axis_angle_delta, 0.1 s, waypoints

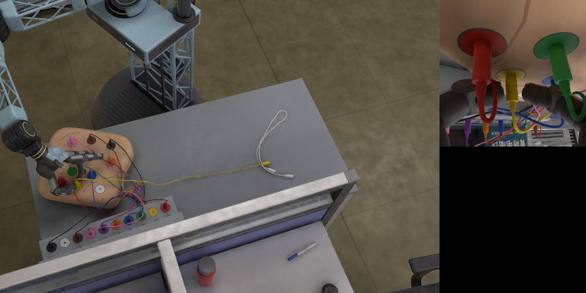R 661 375 98, -20 59 -78, -97 -22 9, 18, tips 0 -21 157, 30 126 156, 0 20 160, -30 123 159. Base. Camera 952 1186 1811, -39 -28 -88, -67 74 6

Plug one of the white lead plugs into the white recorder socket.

position: -0.1 0.0 -0.1; rotation: 0.90 0.30 -0.31 0.6; gripper: 1.7; thumb: 0.0 0.0 0.0; index: 0.0 0.0 0.1; middle: 0.0 -0.1 0.0; ring: 0.0 0.2 -0.2
base: 0.0 0.0 0.0
